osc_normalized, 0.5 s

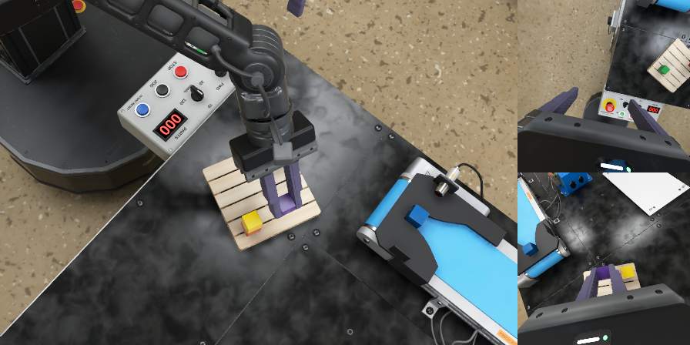R 733 -116 94, 47 -20 -86, -40 -92 0, 24. L 564 163 206, 0 0 -100, 0 -100 0, 110. Camera 797 -366 923, -14 30 -94, 77 63 8

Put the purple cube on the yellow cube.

[-0.138, -0.251, 0.107, 0.009, 0.002, -0.042, 1.00, -0.001, -0.002, 0.001, 0.000, 0.000, 0.000, -1.00]
